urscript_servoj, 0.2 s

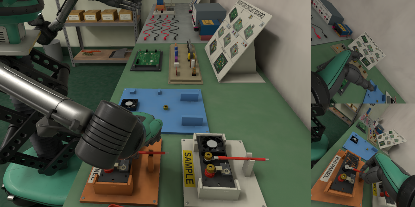R joints -1 79 -6 51 136 -86 -110, 342 -597 57, 7 16 -98, 45 87 18, 0, tips 15 39 123, 17 53 125, 6 45 63, -10 43 56, -22 42 51. L joints 4 15 -23 144 6 -58 97, 448 10 268, 41 -88 -21, -88 -45 13, 96, tips 15 12 123, 21 -106 124, 4 -106 125, -13 -107 122, -28 -104 102. Torso joints 234. Camera 301 -926 399, 21 80 -56, 96 -27 -3
servoj([-0.0106, 1.3759, -0.0973, 0.8952, 2.3739, -1.5085, -1.9273]) # right
rq_move(255) # right
set_thumb([0.015, 0.039, 0.123]) # right
set_index([0.017, 0.053, 0.125]) # right
set_middle([0.006, 0.045, 0.063]) # right
set_ring([-0.010, 0.043, 0.056]) # right
set_little([-0.022, 0.042, 0.051]) # right
servoj([0.0653, 0.2559, -0.4059, 2.5069, 0.1027, -1.0114, 1.6843]) # left
rq_move(0) # left
set_thumb([0.015, 0.012, 0.123]) # left
set_index([0.021, -0.106, 0.124]) # left
set_middle([0.004, -0.106, 0.125]) # left
set_ring([-0.013, -0.107, 0.122]) # left
set_little([-0.028, -0.104, 0.102]) # left
set_torso([0.234])

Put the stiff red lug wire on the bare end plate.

servoj([-0.0160, 1.3770, -0.0949, 0.8960, 2.3765, -1.5073, -1.9287]) # right
set_thumb([0.020, 0.065, 0.111]) # right
set_index([0.022, 0.027, 0.112]) # right
